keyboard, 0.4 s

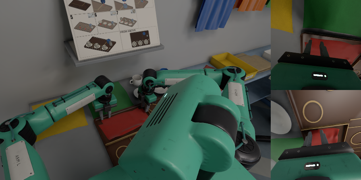R 108 736 704, -1 100 0, 50 0 -87, 29. L -101 733 624, 0 100 -1, 89 0 45, 29. Base. Camera 774, 5 65 75, 100 -8 0

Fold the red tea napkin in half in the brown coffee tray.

L> d2 f1 w3 q3
